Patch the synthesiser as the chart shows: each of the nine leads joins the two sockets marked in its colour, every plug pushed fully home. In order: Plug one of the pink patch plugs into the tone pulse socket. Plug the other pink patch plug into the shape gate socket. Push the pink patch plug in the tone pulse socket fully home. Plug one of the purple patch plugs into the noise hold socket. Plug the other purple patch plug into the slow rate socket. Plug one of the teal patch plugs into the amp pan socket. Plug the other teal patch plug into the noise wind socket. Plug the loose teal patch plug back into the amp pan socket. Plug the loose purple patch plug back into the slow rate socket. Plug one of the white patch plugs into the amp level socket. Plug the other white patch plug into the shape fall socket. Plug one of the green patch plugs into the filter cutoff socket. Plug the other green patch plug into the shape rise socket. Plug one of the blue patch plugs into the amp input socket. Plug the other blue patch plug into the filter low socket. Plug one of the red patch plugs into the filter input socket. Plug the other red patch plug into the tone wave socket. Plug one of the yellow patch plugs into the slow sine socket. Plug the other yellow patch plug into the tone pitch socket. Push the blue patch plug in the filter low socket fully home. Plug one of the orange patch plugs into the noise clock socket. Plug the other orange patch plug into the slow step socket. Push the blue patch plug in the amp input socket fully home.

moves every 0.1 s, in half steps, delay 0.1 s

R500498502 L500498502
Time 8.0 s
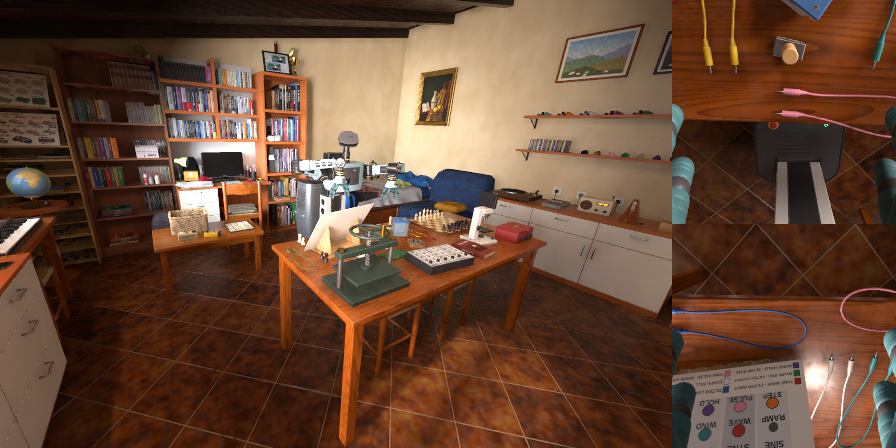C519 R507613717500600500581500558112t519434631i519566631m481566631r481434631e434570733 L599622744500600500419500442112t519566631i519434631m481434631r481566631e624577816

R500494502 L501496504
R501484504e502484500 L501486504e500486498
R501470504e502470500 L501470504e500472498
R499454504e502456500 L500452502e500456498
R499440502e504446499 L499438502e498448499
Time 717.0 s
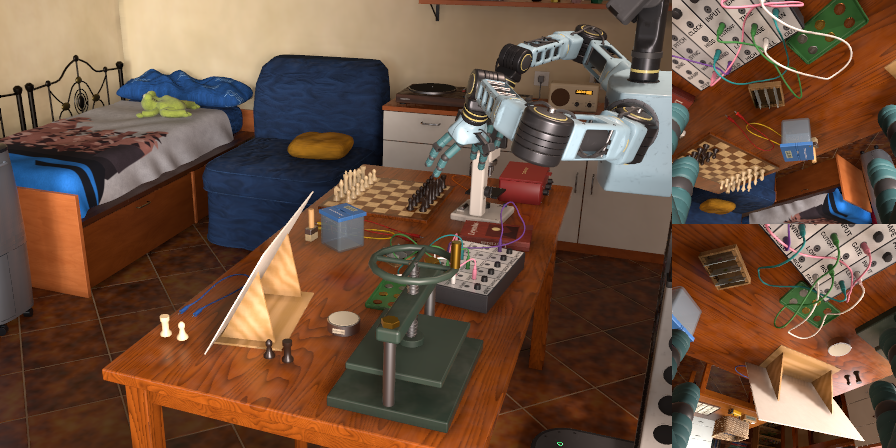C521 R598621739459590484537500407104t519441631i519561631m481561631r481439631e681569794 L573621676481590539410500457104t519560631i519439632m481440631r481560631e595580579

Rt500512500i500489500m500488500r500511500 Lt500489500i500511500m500511500r500489500
Rt500512500i500488500m500487500r500511500 Lt500489494i500511497m500511496r500488494
Rt500512500i500489500m500488500r500511500 Lt500489488i500511492m500511491r500489490
Rt500512500i500489500m500488500r500511500 Lt500484482i500514485m500515484r500483482
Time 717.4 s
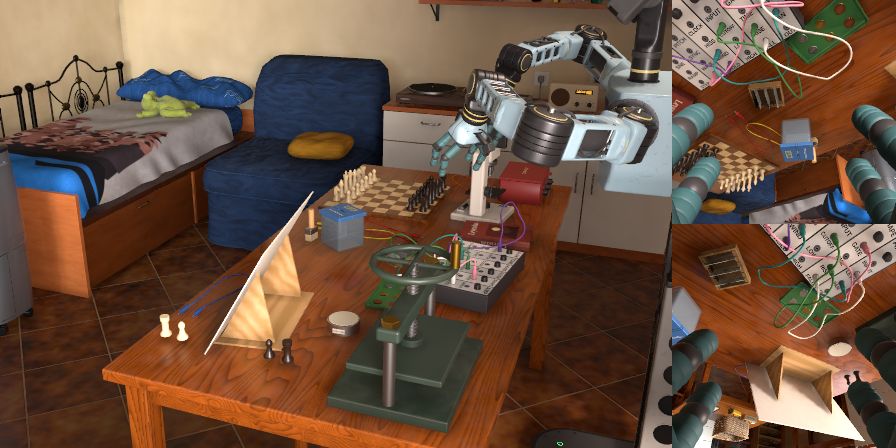C521 R598621739459590484537500407074t519456631i519547631m481547631r481453631e681569794 L573621676481590539410500457075t519545630i519453631m481453631r481546630e595580579

Rt500505500i500489500m500489500r500511500 Lt500486486i500515484m500515484r500486485
Rt500504500i500495500m500495500r500504500 Lt500489490i500512486m500512487r500489488
Rt500502500i500495500m500495500r500505500 Lt500491494i500509490m500509491r500491492
Rt500504499i500495499m500495499r500505499 Lt500491497i500508494m500508495r500492496
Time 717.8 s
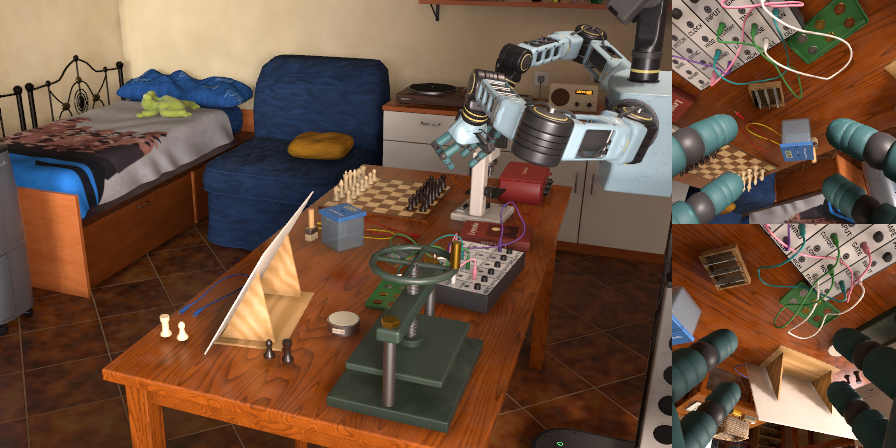C521 R598621739459590484537500407053t519466631i519535631m481535631r481464631e681569794 L573621676481590539410500457041t519527612i519470615m481471614r481529613e595580579

Rt500512498i500482497m500482497r500518497 Lt500498499i500509497m500509497r500492498
Rt500504499i500494499m500494499r500506499 Lt500496500i500503499m500503499r500495499
Rt500497501i500503501m500503501r500498501 Lt500499499i500501499m500501499r500499499
Ri500508501r500493501 Lt500495498i500505497m500505497r500495497
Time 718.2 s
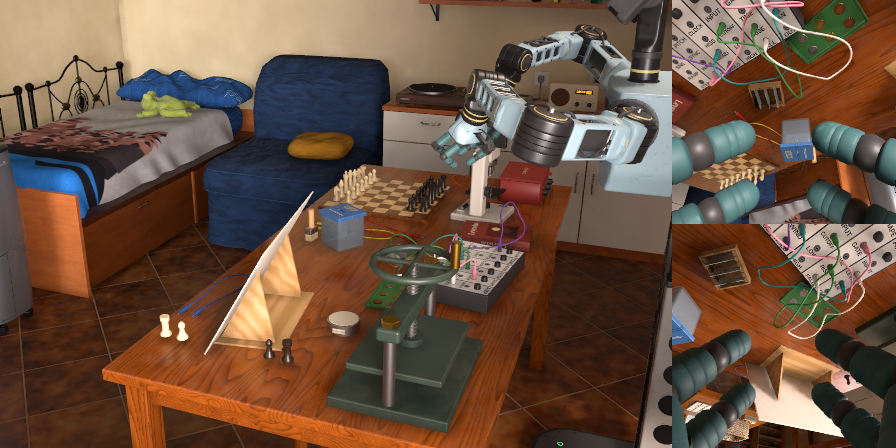C521 R598621739459590484537500407033t519475630i519524630m481524630r481475630e681569794 L573621676481590539410500457026t519521609i519479609m481479609r481520609e595580579

Lt500499500i500503500m500503500r500498500
Rm500503500 Lt500497498i500506497m500506497r500494497
Lt500501501i500499501m500499501r500501501
Rr500499500 Li500500501m500499501
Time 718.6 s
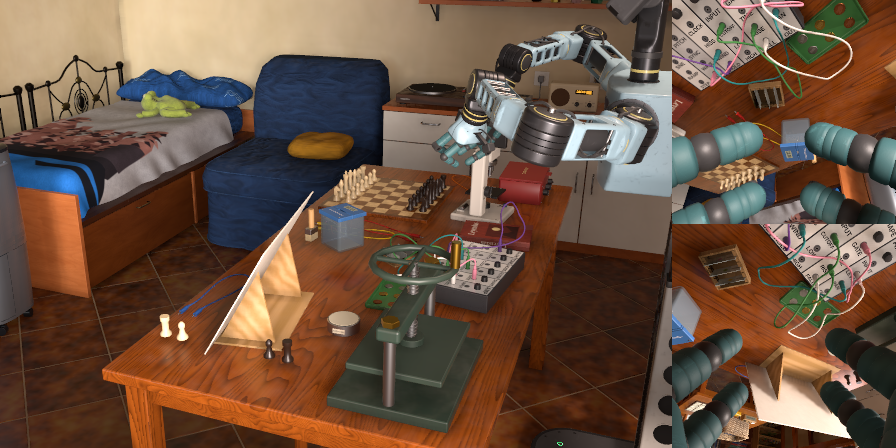C521 R598621739459590484537500407047t519468631i519532631m481531631r481469631e681569794 L573621676481590539410500457018t519517608i519483607m481483607r481516607e595580579

hold
Lr500501501
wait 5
R501498498
hold
hold
hold
hold
B499502499
B497507496
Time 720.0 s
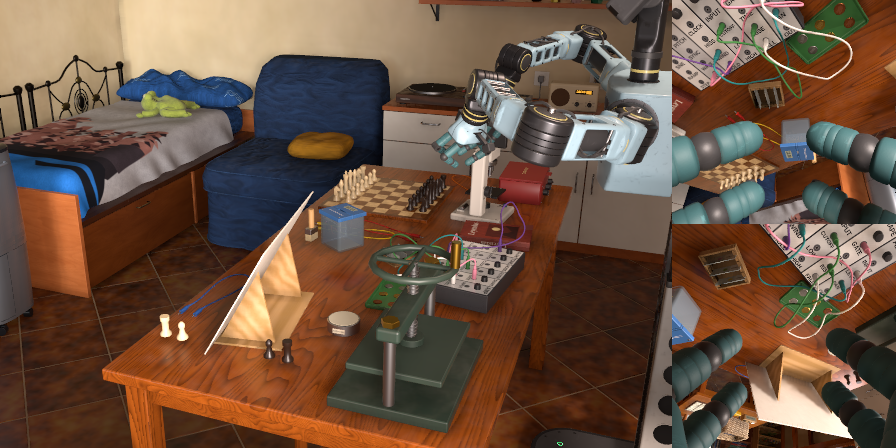C521 R597621739459590484537500407047t519468631i519532631m481532631r481468631e681569794 L573621676481590539410500457020t519518609i519482609m481482609r481518609e595580579

B495512493
B492517491
R503498493 B490521489
B488526486
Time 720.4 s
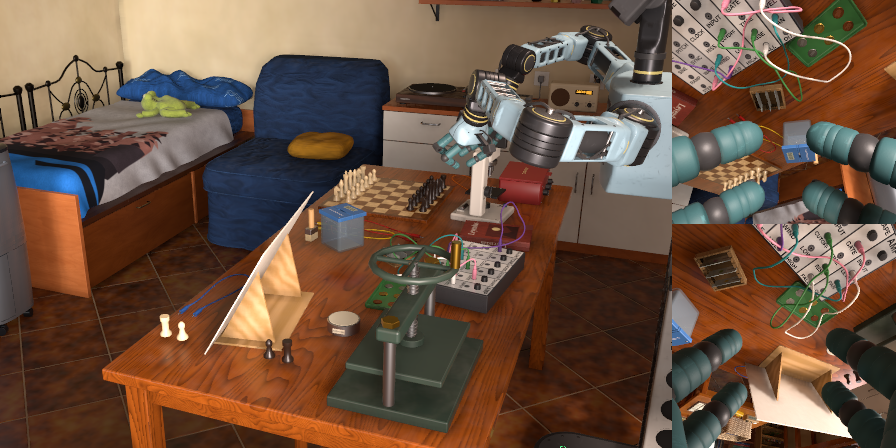C521 R599621735459590484535500406047t519468631i519532631m481532631r481468631e683569789 L573621673482590540409500459020t519518609i519482609m481482609r481518609e594580576

B487530483
B485535480
B483539478
B481544476
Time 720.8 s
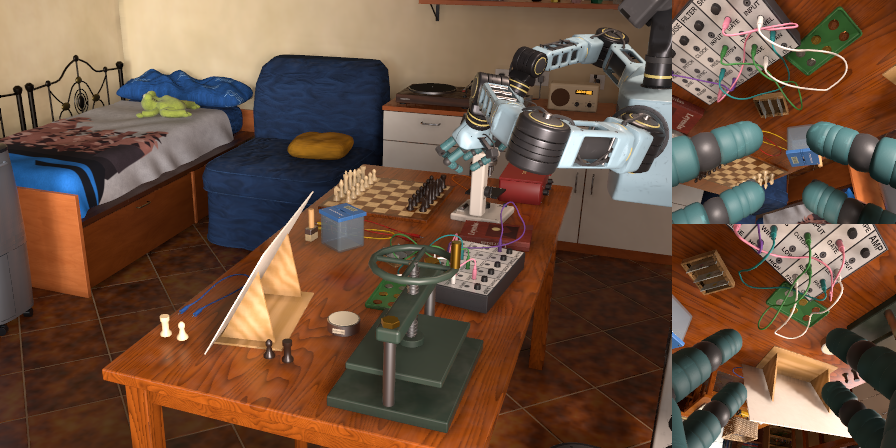C521 R604621725458590487530500404047t519468631i519532631m481532631r481468631e690569776 L574621664484590541407500463020t519518609i519482609m481482609r481518609e590580567

B479547474
B478551472
B477554470
B476557468
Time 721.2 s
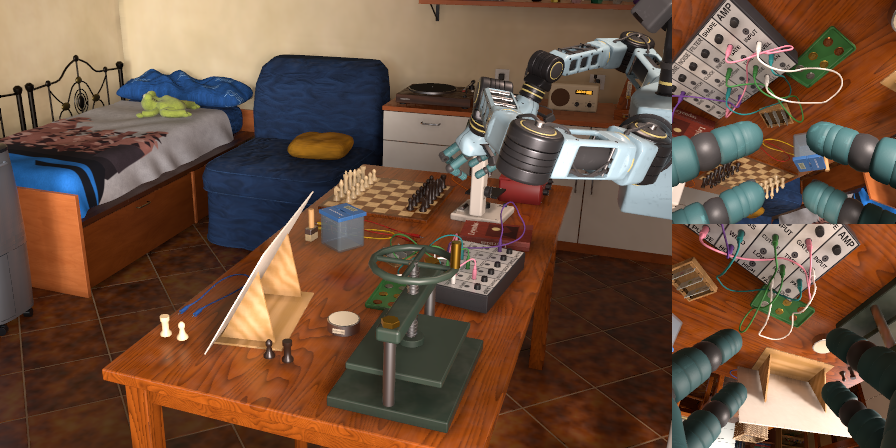C521 R609621709457590490522500402047t519468631i519532631m481532631r481468631e699569754 L575621650487590542404500471020t519518609i519482609m481482609r481518609e583580553

B475560466
B473563465
B472565464
B472566464
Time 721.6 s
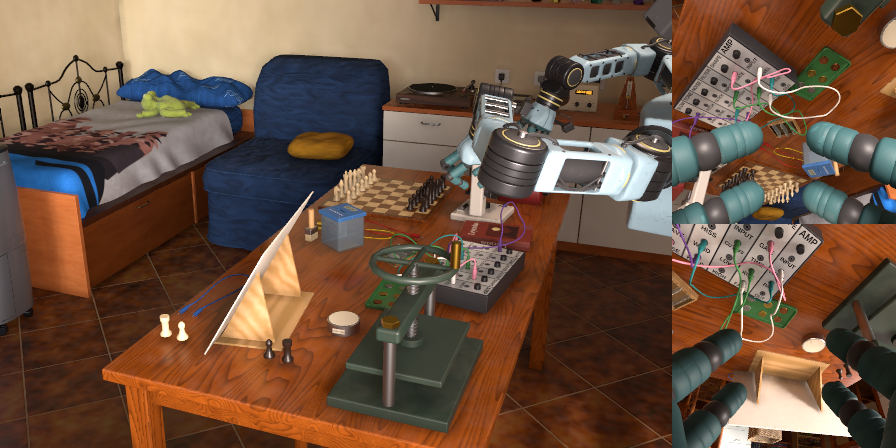C521 R613621689457590494512500401047t519468631i519532631m481532631r481468631e707569725 L574621634492590543402500481020t519518609i519482609m481482609r481518609e573580537

B472568463
B471569462
B471570461
B470570461
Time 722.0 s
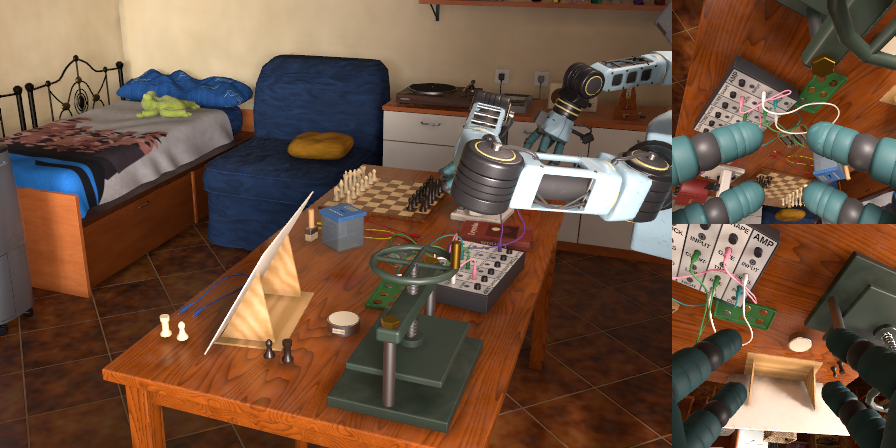C521 R616621665456590499501500400047t519468631i519532631m481532631r481468631e713569691 L570621615496590544400500492020t519518609i519482609m481482609r481518609e559580519

B470571461
B470571461
B471570461
B471568462
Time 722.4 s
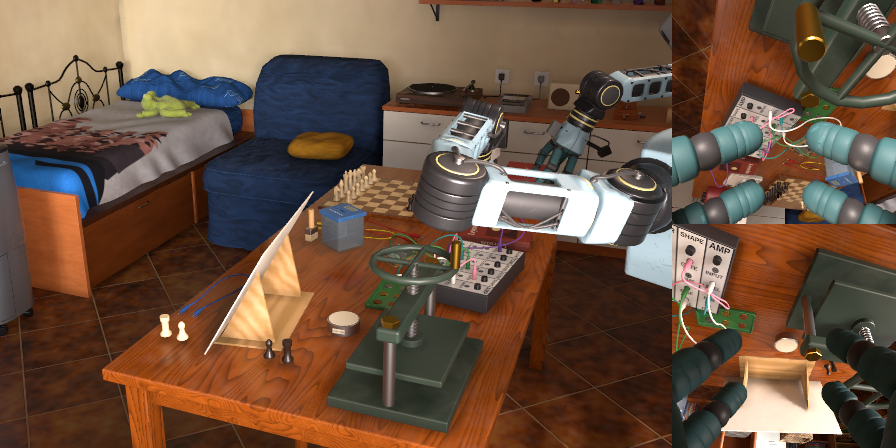C521 R616621641456590505489500401047t519468631i519532631m481532631r481468631e716569655 L565621596501590544400500503020t519518609i519482609m481482609r481518609e542580502

B472567463
B473566464
B473564464
B474561466
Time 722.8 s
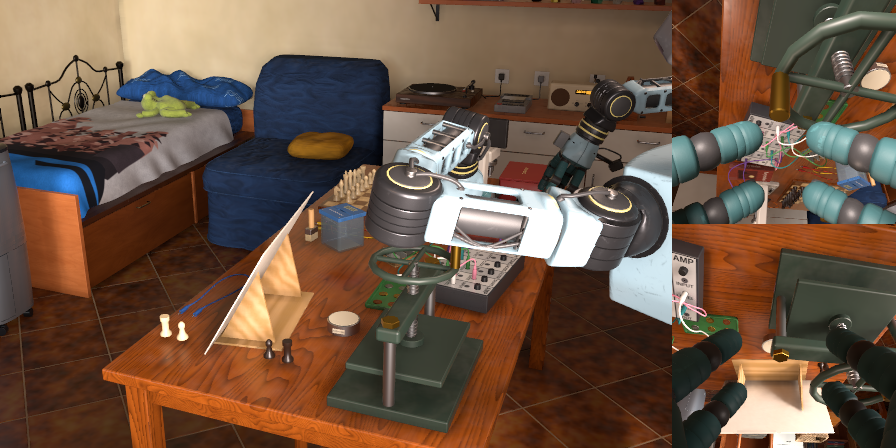C521 R614621618457590509478500402047t519468631i519532631m481532631r481468631e714569621 L558621580506590543401500514020t519518609i519482609m481482609r481518609e525580488

B475559467
B476556469
B477553471
B479549473
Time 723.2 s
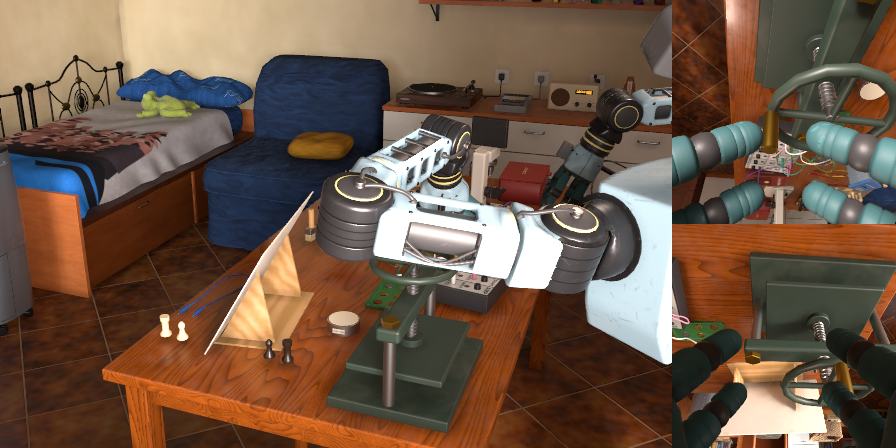C521 R609621598458590513469500405047t519468631i519532631m481532631r481468631e710569591 L550621565511590543403500524020t519518609i519482609m481482609r481518609e508580477

B480545475
B482541477
B484538479
B486533481
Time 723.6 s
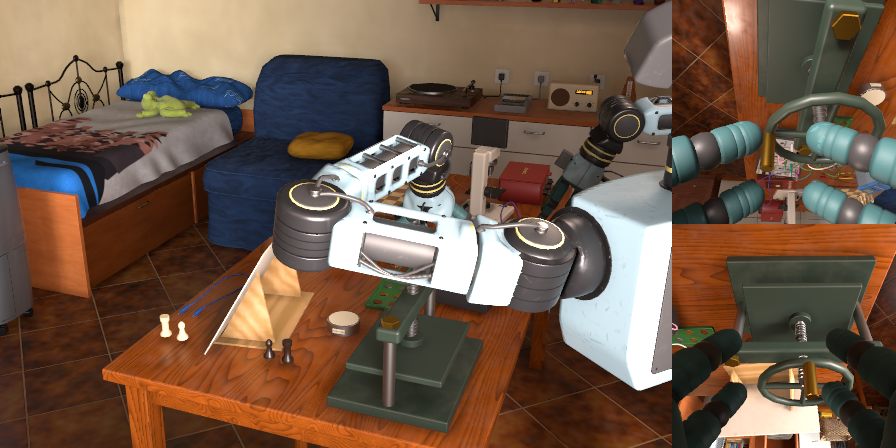C521 R605621584459590516462500407047t519468631i519532631m481532631r481468631e704569568 L543621555514590542405500531020t519518609i519482609m481482609r481518609e495580470

B487528484
B489524487
B491520489
B493515492
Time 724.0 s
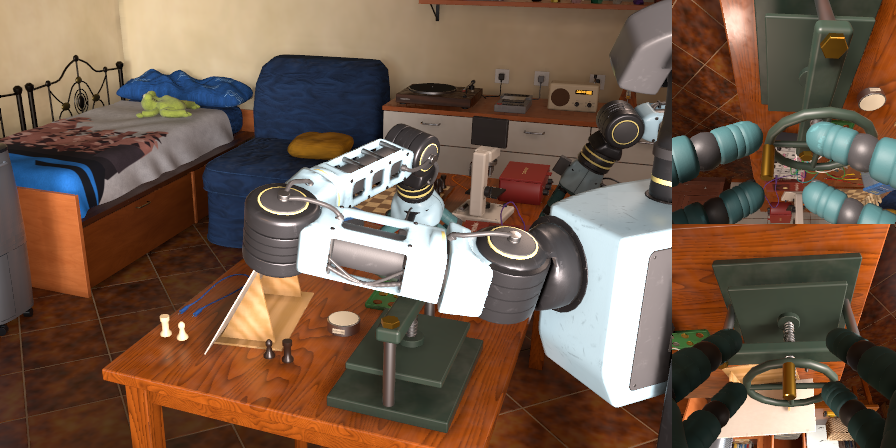C521 R601621575460590518458500409047t519468631i519532631m481532631r481468631e700569554 L539621549515590541406500535020t519518609i519482609m481482609r481518609e486580466

B496509495
B498504497
B500502498
B500504498
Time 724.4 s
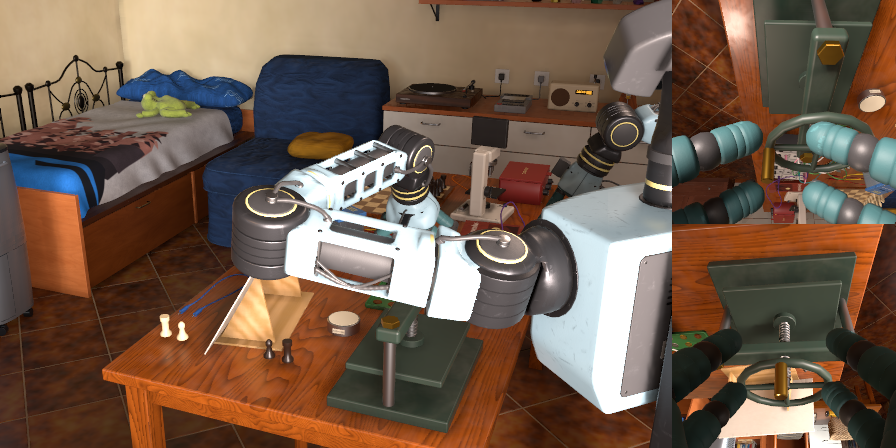C521 R600621572461590519457500410047t519468631i519532631m481532631r481468631e698569549 L537621547516590541407500536020t519518609i519482609m481482609r481518609e482580465

B500507497
B500510495
B501514492
B501518490
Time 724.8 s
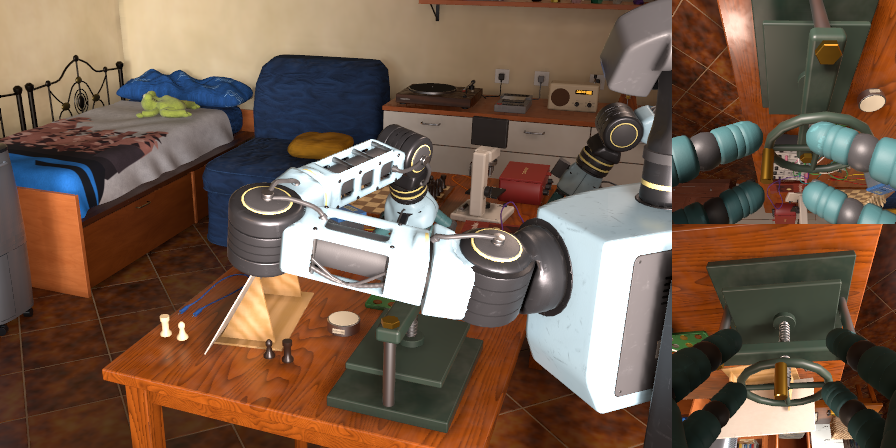C521 R599621571460590519456500410047t519468631i519532631m481532631r481468631e696569547 L536621547516590541407500537020t519518609i519482609m481482609r481518609e480580465

B502521489
B502523487
B502527485
B502530483
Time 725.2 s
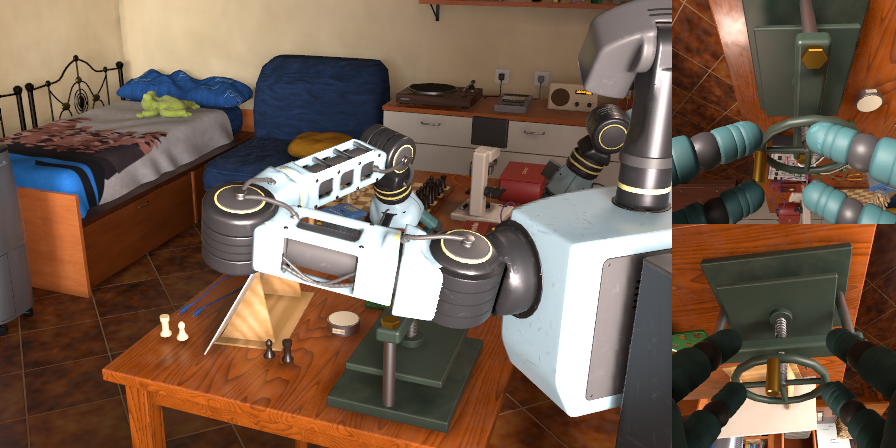C521 R594621569461590521453500412047t519468631i519532631m481532631r481468631e691569542 L530621547518590540409500541020t519518609i519482609m481482609r481518609e472580467

B502533482
B502536480
B503540479
B503542477
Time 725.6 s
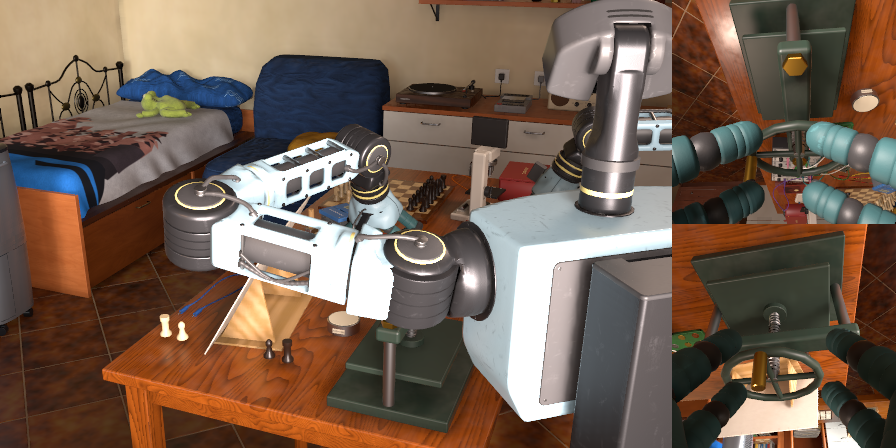C521 R587621565462590523448500415047t519468631i519532631m481532631r481468631e682569533 L522621547520590539411500546020t519518609i519482609m481482609r481518609e459580470

B503545475
B503548474
B504550473
B504552471
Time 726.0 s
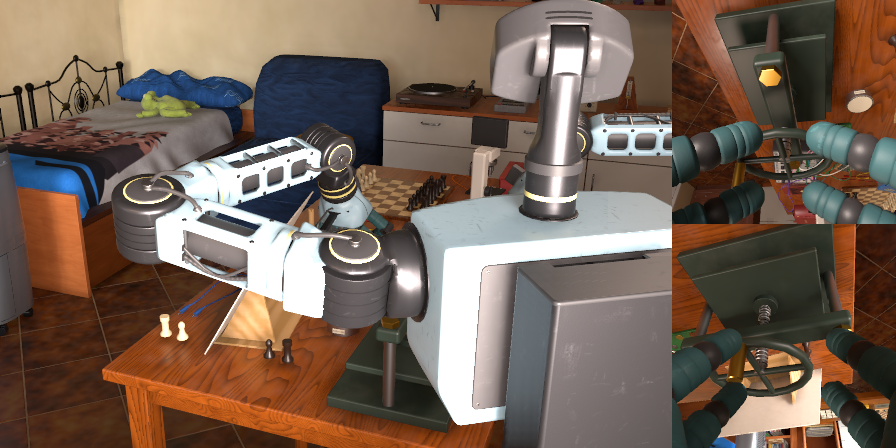C521 R576621561464590525442500419047t519468631i519532631m481532631r481468631e669569522 L509621548523590537415500552020t519518609i519482609m481482609r481518609e442580476

B505555469
B505557468
B505559468
B505561467
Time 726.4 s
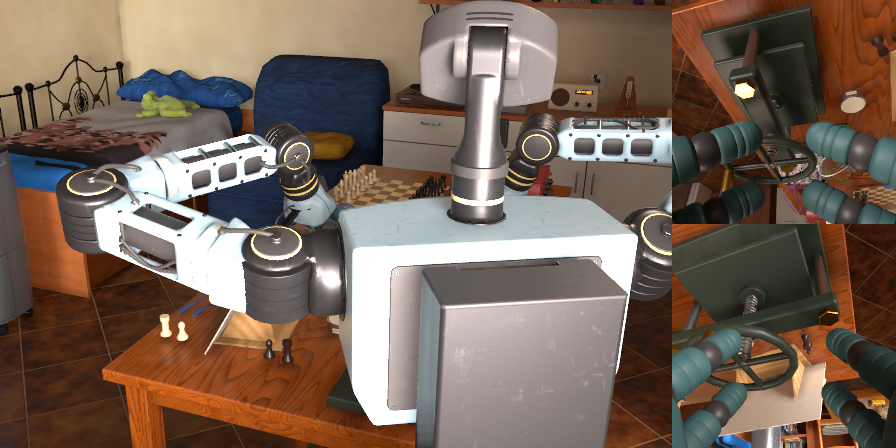C521 R563621558467590529434500425047t519468631i519532631m481532631r481468631e652569510 L495621550526590535420500560020t519518609i519482609m481482609r481518609e422580484

B505563465
B505565464
B505566464
B506568463
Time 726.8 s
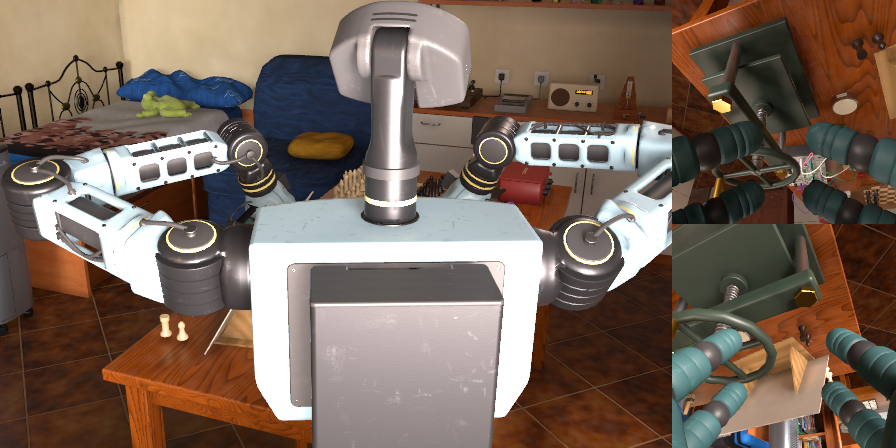C521 R547621554470590532427500432047t519468631i519532631m481532631r481468631e632569498 L479621554530590532427500568020t519518609i519482609m481482609r481518609e400580496

B506569462
B506570461
B506571461
B506572461
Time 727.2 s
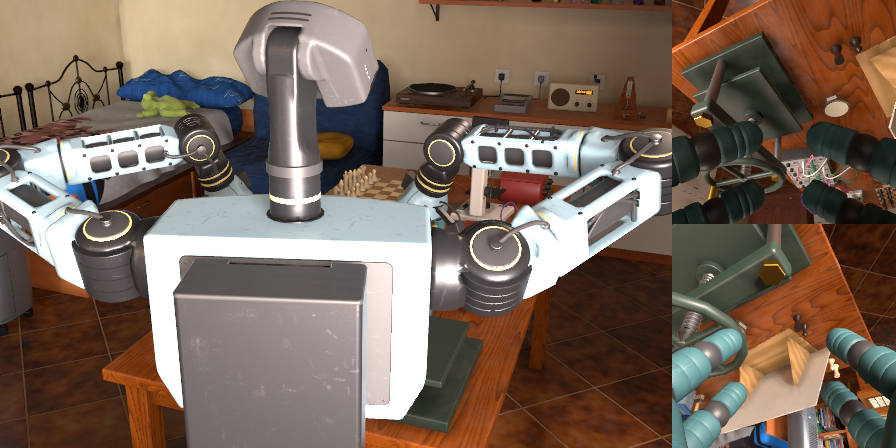C521 R530621553474590535420500440047t519468631i519532631m481532631r481468631e608569488 L462621561533590528435500576020t519518609i519482609m481482609r481518609e378580511

B506572460
B507573460
B507574460
B506574459
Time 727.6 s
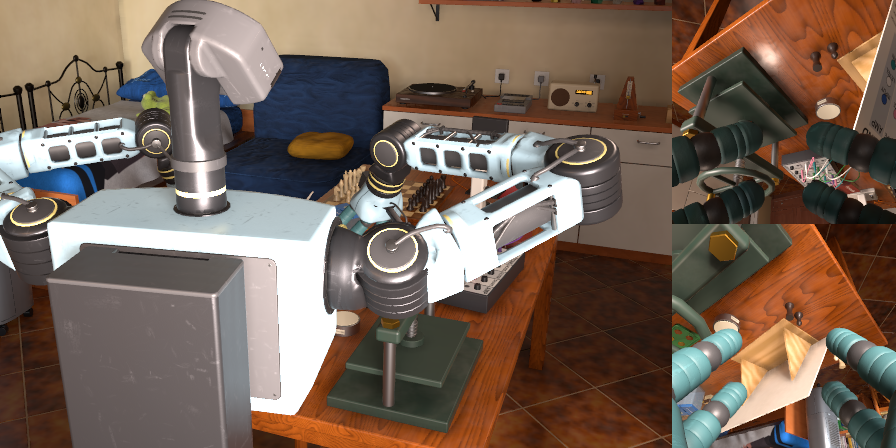C521 R511621554478590538413500450047t519468631i519532631m481532631r481468631e581569480 L445621569536590524444500583020t519518609i519482609m481482609r481518609e356580530

B506573459
B507573460
B507573460
B506573460
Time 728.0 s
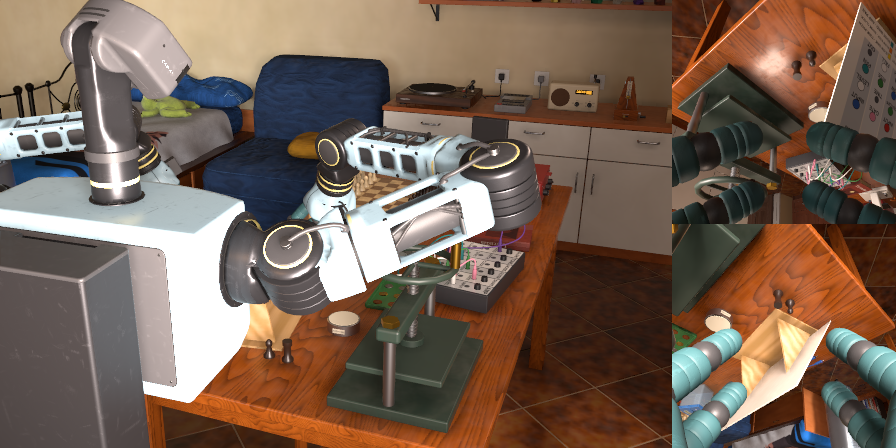C521 R493621557483590540408500461047t519468631i519532631m481532631r481468631e554569475 L429621580539590520454500589020t519518609i519482609m481482609r481518609e336580552

B506572460
B506571461
B506570461
B506569462
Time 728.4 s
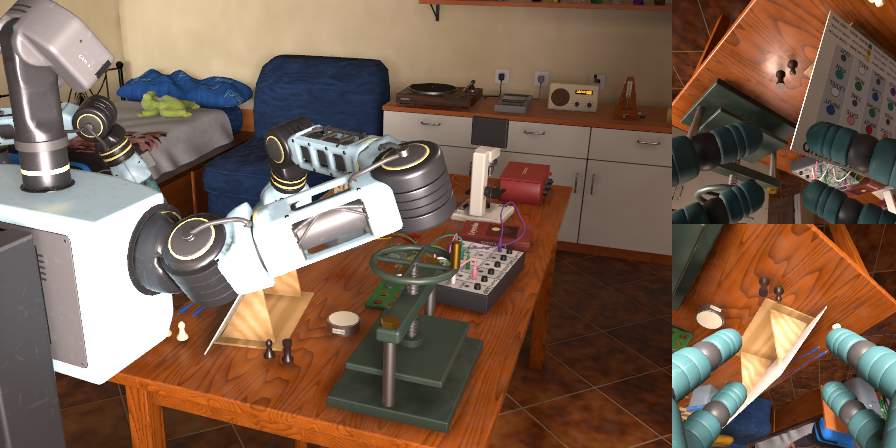C521 R476621562488590542404500472047t519468631i519532631m481532631r481468631e526569473 L415621592541590515465500594020t519518609i519482609m481482609r481518609e319580576

B506568463
B506567463
B506565464
B505563465
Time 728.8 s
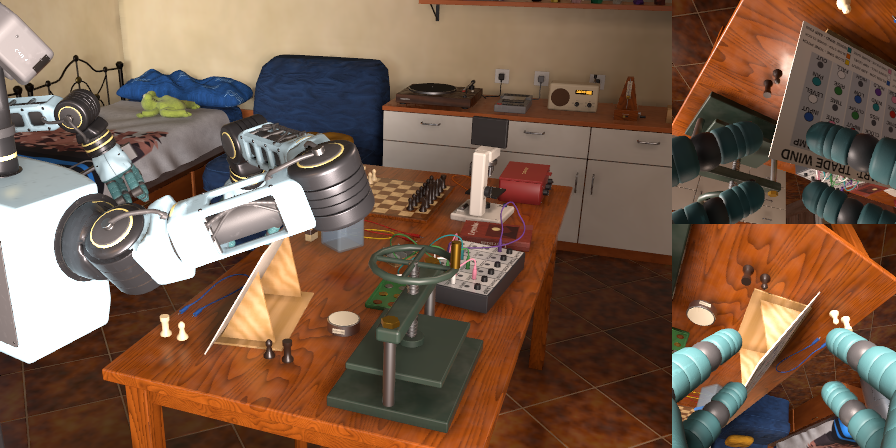C521 R460621568492590543401500483047t519468631i519532631m481532631r481468631e500569475 L404621606542590510476500597020t519518609i519482609m481482609r481518609e306580600

B505561466
B505560467
B504558468
B504556470
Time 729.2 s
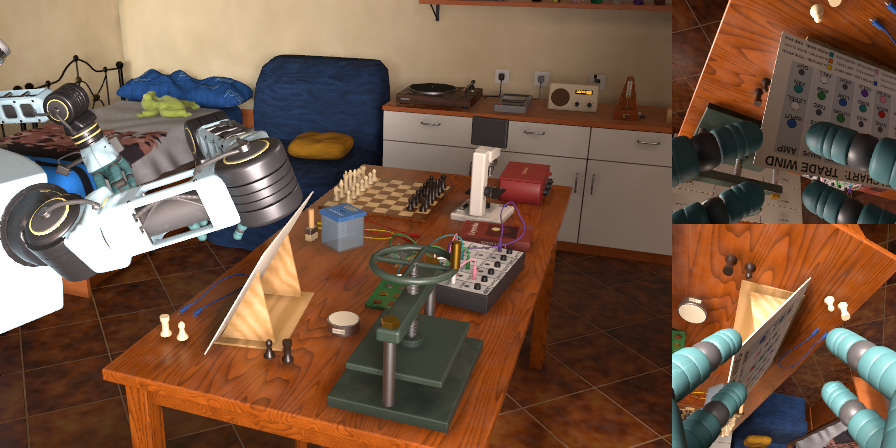C521 R447621576497590544400500493047t519468631i519532631m481532631r481468631e477569479 L394621618543590506486500599020t519518609i519482609m481482609r481518609e296580623

B504553471
B504551472
B504548473
B504545475
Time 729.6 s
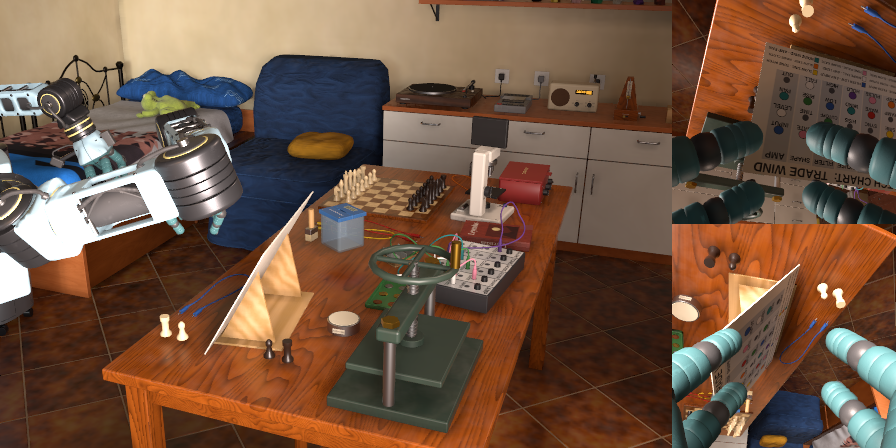C521 R436621583501590544400500502047t519468631i519532631m481532631r481468631e457569484 L387621630544590502494500600020t519518609i519482609m481482609r481518609e290580643

B503543477
B502540478
B502537479
B503534481
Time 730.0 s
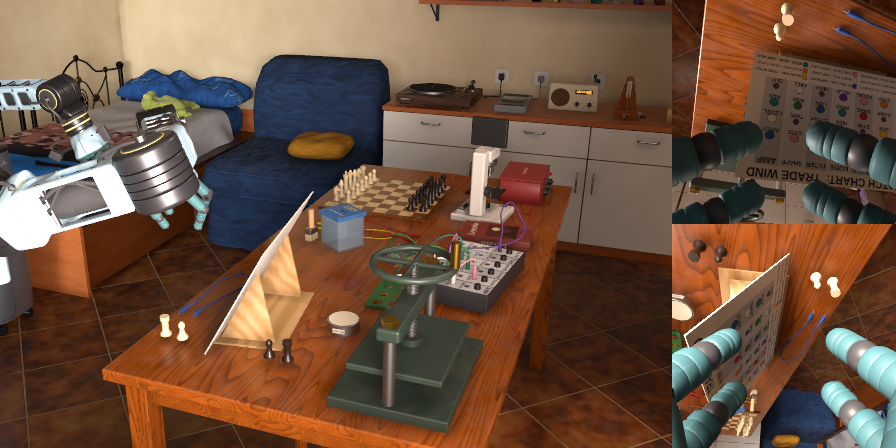C521 R428621590504590544400500508047t519468631i519532631m481532631r481468631e442569490 L382621640544590499501500600020t519518609i519482609m481482609r481518609e286580660

B502531483
B502528485
B502525487
B501522488
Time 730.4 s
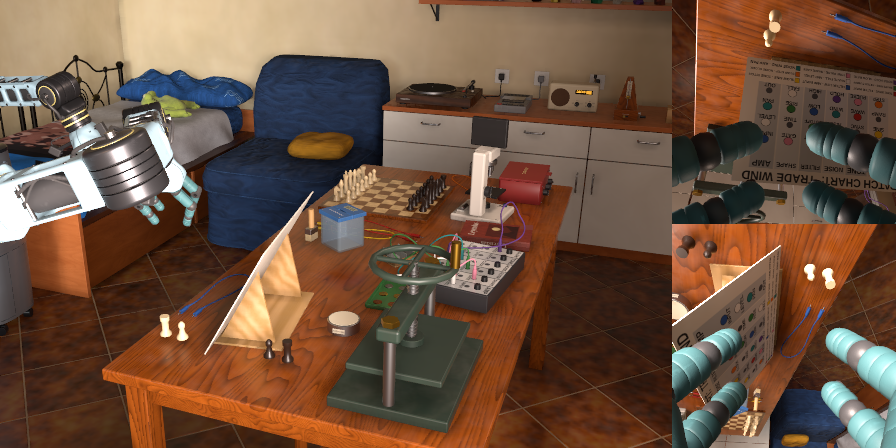C521 R422621595506590543401500513047t519468631i519532631m481532631r481468631e431569494 L379621647544590497506500600020t519518609i519482609m481482609r481518609e284580673

B501518490
B501514492
B501511494
B500508495
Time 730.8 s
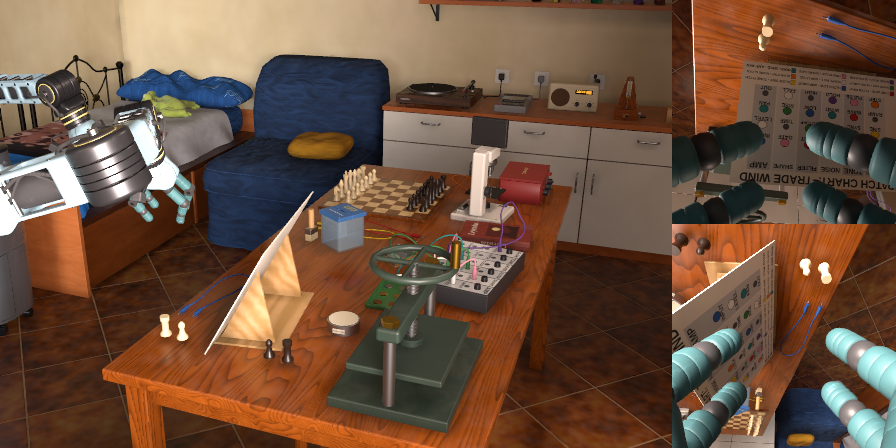C521 R419621598507590543401500516047t519468631i519532631m481532631r481468631e424569497 L377621651544590496509500600020t519518609i519482609m481482609r481518609e283580680

B500505497
hold
hold
hold
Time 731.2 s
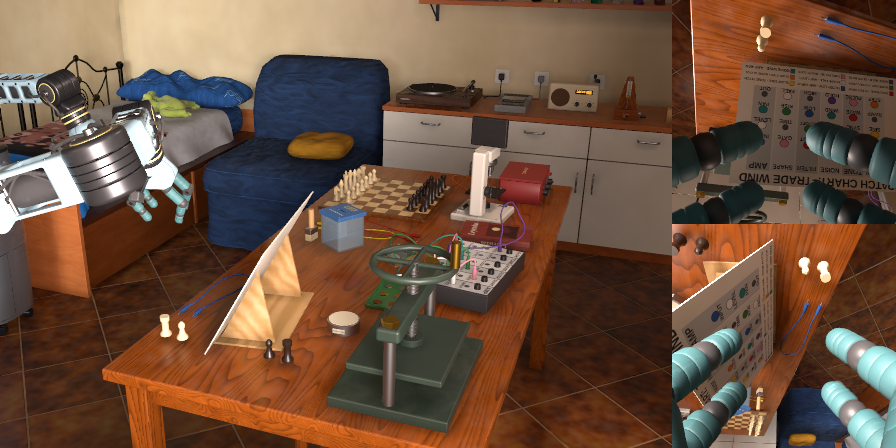C521 R418621598507590543401500517047t519468631i519532631m481532631r481468631e422569498 L377621652544590496509500600020t519518609i519482609m481482609r481518609e283580683

B500501499
B500505495
B501512490
B502520483
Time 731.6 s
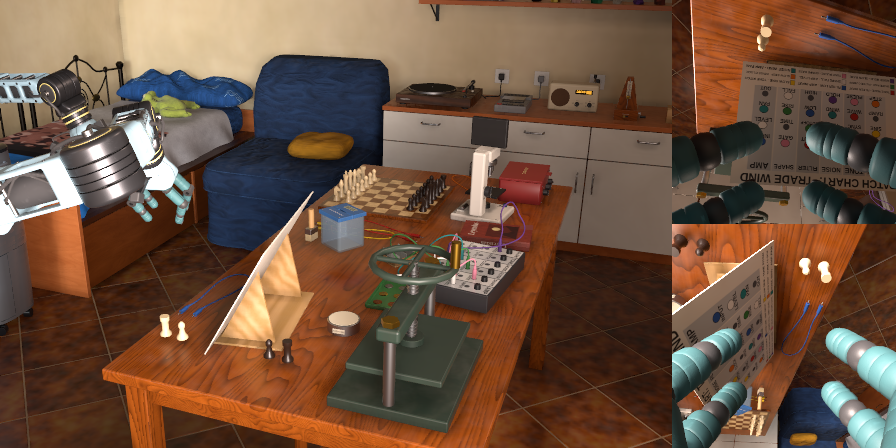C521 R419621598507590543402500518047t519468631i519532631m481532631r481468631e422569498 L378621652543590496510500599020t519518609i519482609m481482609r481518609e283580683

B503528477
B503535471
B504541465
B505546460
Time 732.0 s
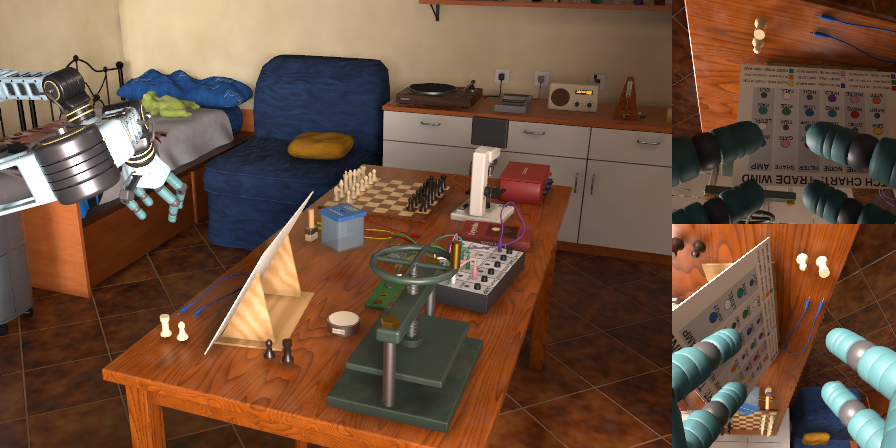C521 R414621601511590543403500525047t519468631i519532631m481532631r481468631e412569501 L378621658543590492518500598020t519518609i519482609m481482609r481518609e285580694

B505552456
B506557452
B507560448
B508563445
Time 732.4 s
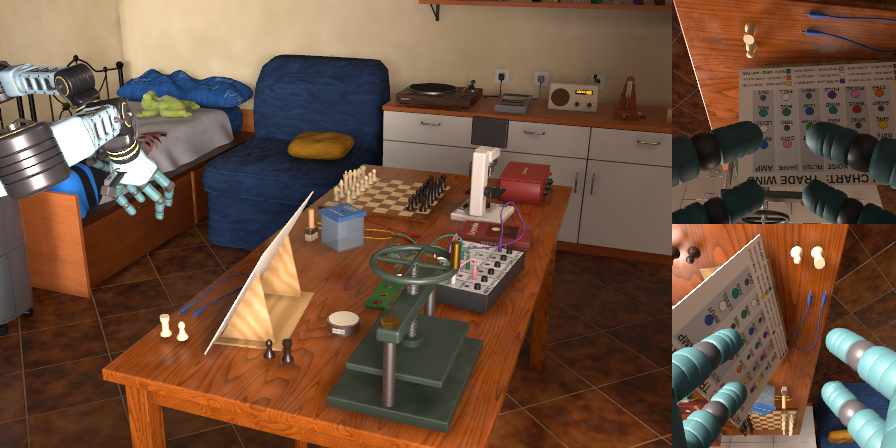C521 R408621606516590541407500538047t519468631i519532631m481532631r481468631e393569507 L379621668542590487531500595020t519518609i519482609m481482609r481518609e292580715

B508566443
B508568442
B508569442
B508569442
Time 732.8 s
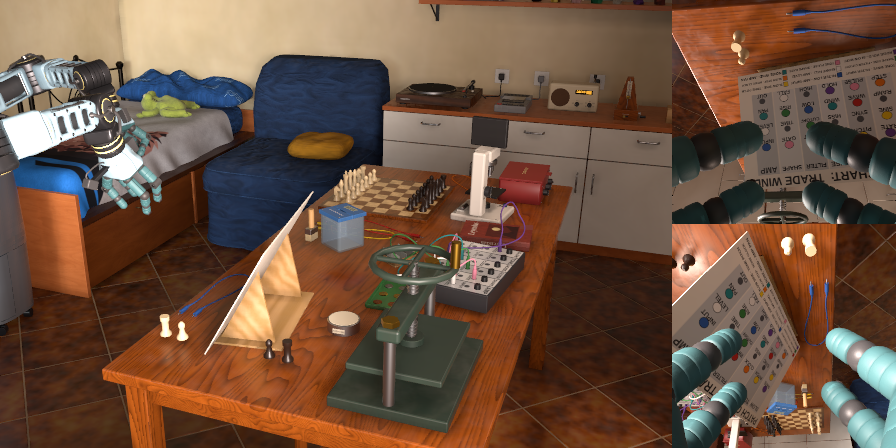C521 R401621614523590537415500553047t519468631i519532631m481532631r481468631e370569519 L383621680539590480546500589020t519518609i519482609m481482609r481518609e305580741

B508568442
B508565443
B508563446
B507560449
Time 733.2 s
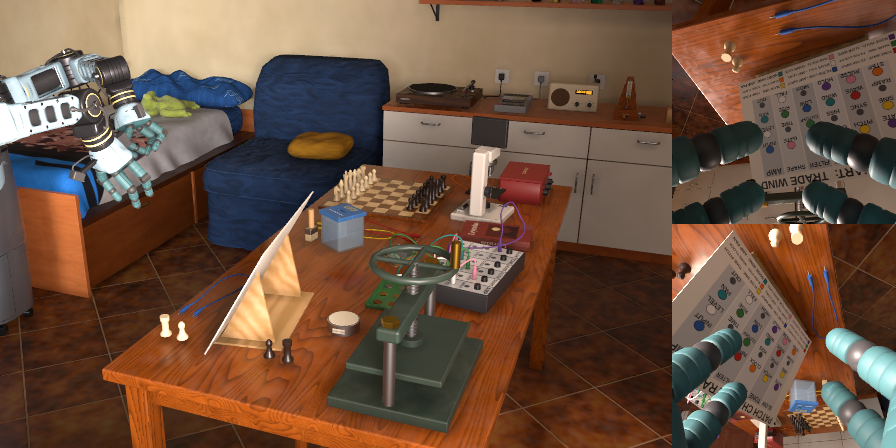C521 R395621624529590533425500566047t519468631i519532631m481532631r481468631e348569535 L389621692535590473561500579020t519518609i519482609m481482609r481518609e323580765

B506556452
B505551456
B505546461
B504540466
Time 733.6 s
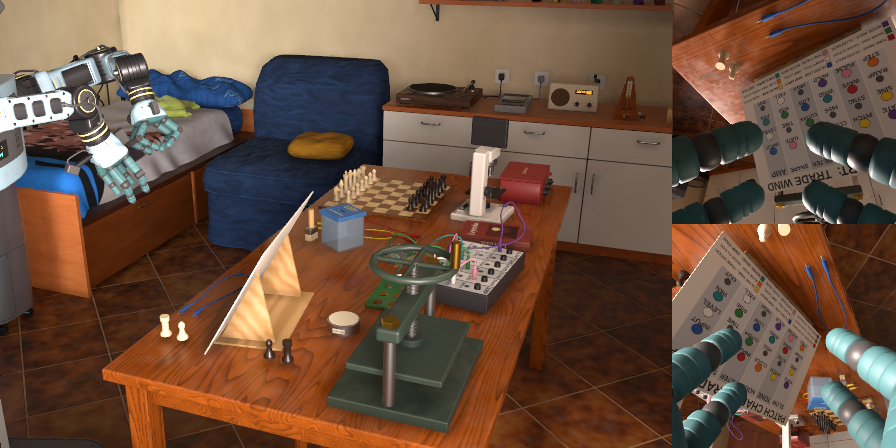C521 R392621632533590528435500576047t519468631i519532631m481532631r481468631e333569551 L395621700531590469571500570020t519518609i519482609m481482609r481518609e341580782

B503533471
B502526477
B501519484
B501512490
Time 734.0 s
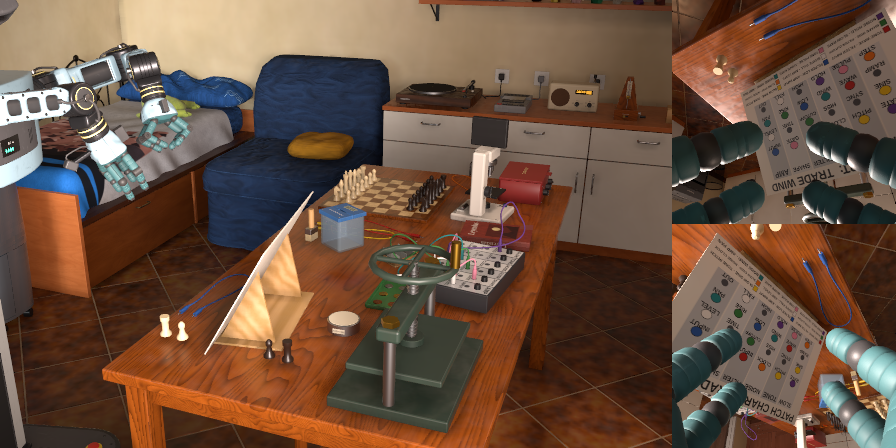C521 R391621637535590526441500581047t519468631i519532631m481532631r481468631e324569562 L400621704528590466576500564020t519518609i519482609m481482609r481518609e353580791

hold
hold
hold
hold
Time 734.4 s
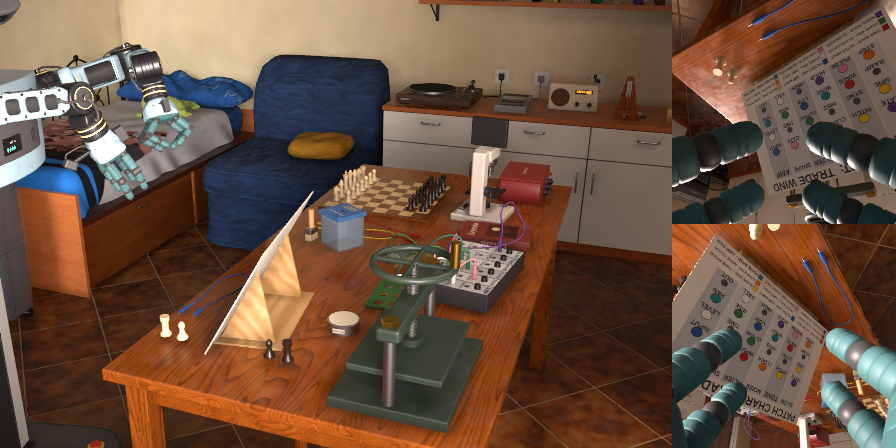C521 R391621637536590525442500582047t519468631i519532631m481532631r481468631e323569564 L400621705528590466577500564020t519518609i519482609m481482609r481518609e355580793

hold
hold
L520524520507524503500
L544550536517550506500
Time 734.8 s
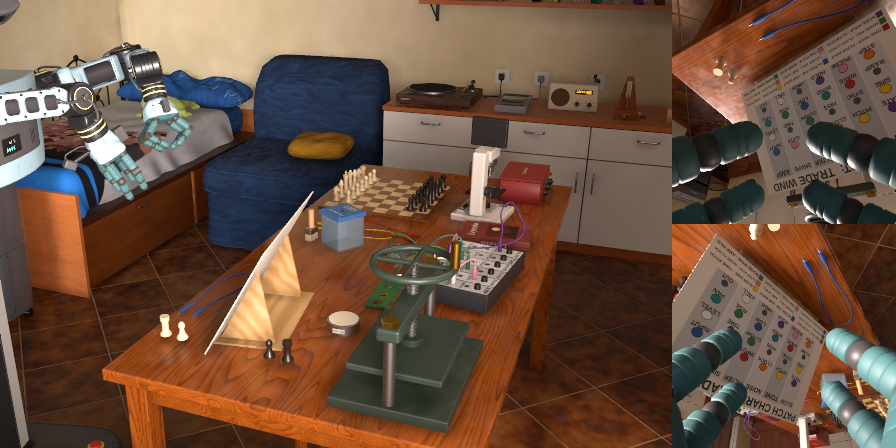C521 R391621637536590525442500582047t519468631i519532631m481532631r481468631e323569564 L400621705528590466578500563020t519518609i519482609m481482609r481518609e355580793

L564572552524570509500
L569578556526576510500
L570580558527576508500
L566578557528576506500
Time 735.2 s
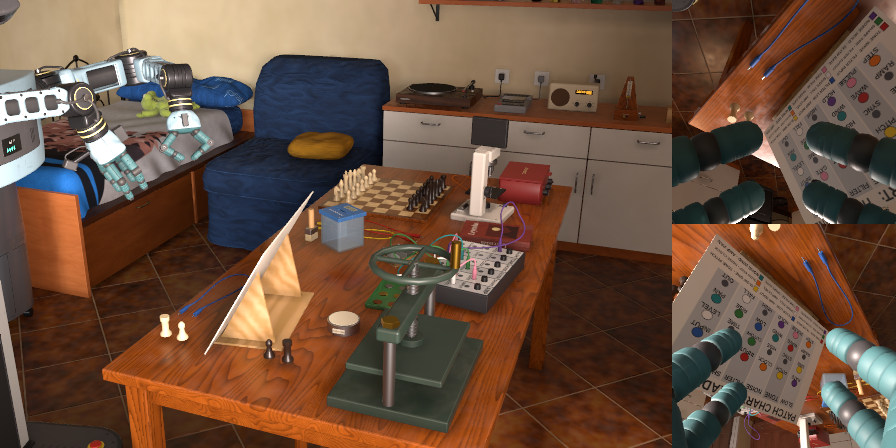C521 R391621637536590525442500582047t519468631i519532631m481532631r481468631e323569564 L410633713510595471596499529020t519518609i519482609m481482609r481518609e358583791

L566578557528576500500
L565578554529576496500
L565578554529578492500
L563580554529576492500e535514451
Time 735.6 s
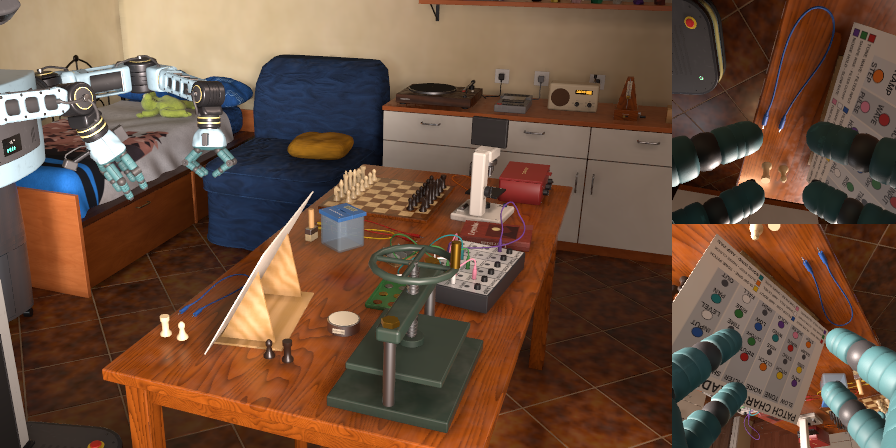C521 R391621637536590525442500582047t519468631i519532631m481532631r481468631e323569564 L422646722498599484599499485020t519518609i519482609m481482609r481518609e365587784

L554586548524564492500
L543594538520550493500
L525606524514530492500
L510618512508516495500
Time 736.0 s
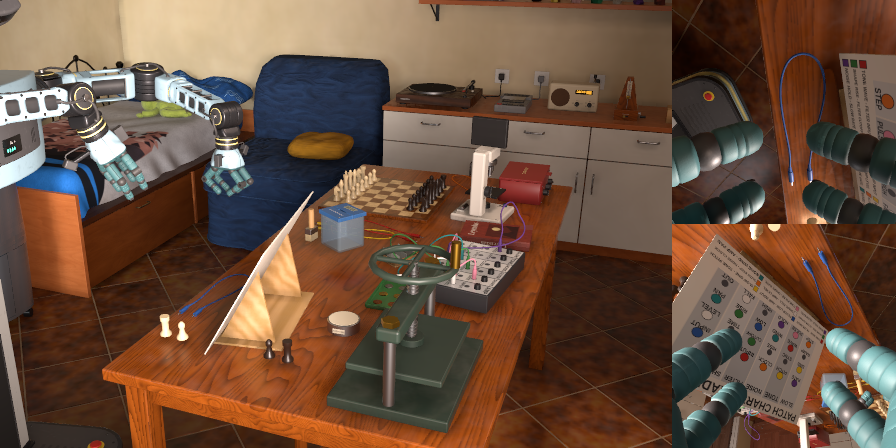C521 R391621637536590525442500582047t519468631i519532631m481532631r481468631e323569564 L431661730498600498587501451020t519518609i519482609m481482609r481518609e370591777

L502624505
L500624500
L498608499
L497584501
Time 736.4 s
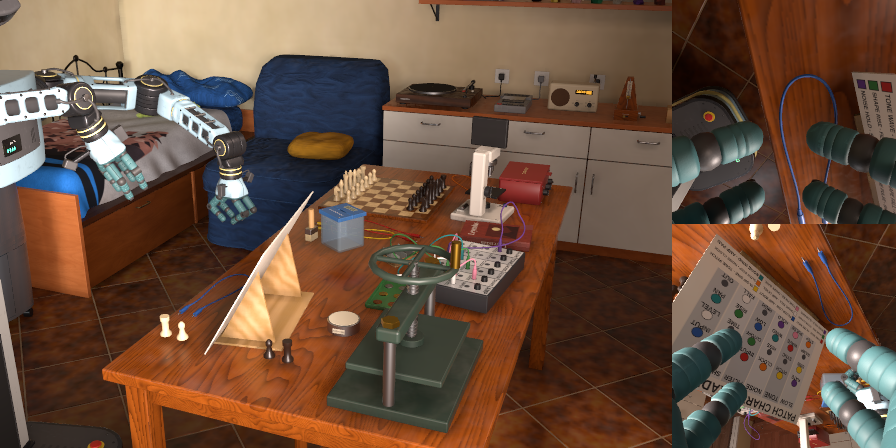C521 R391621637536590525442500582047t519468631i519532631m481532631r481468631e323569564 L432682731499600500585501447020t519518609i519482609m481482609r481518609e373599772

L496550500
hold
hold
L498500499
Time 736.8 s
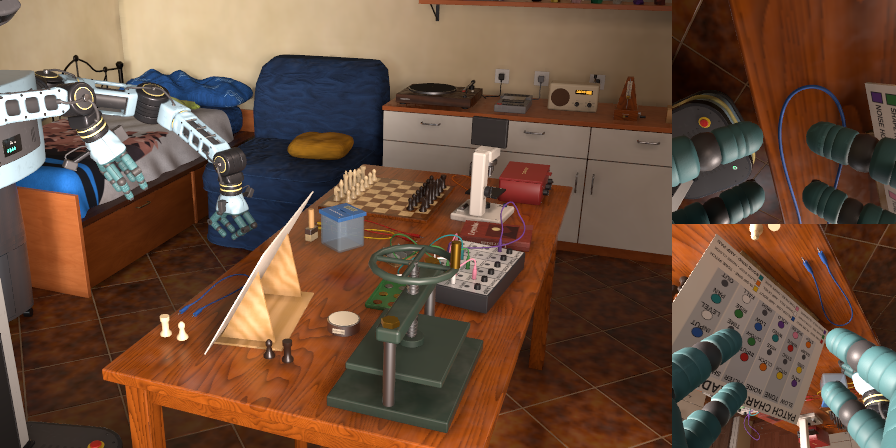C521 R391621637536590525442500582047t519468631i519532631m481532631r481468631e323569564 L432691731500600500585501447020t519518609i519482609m481482609r481518609e373604769

hold
hold
L497532492498520499500
L493566485498538499500
L491592479498550499500
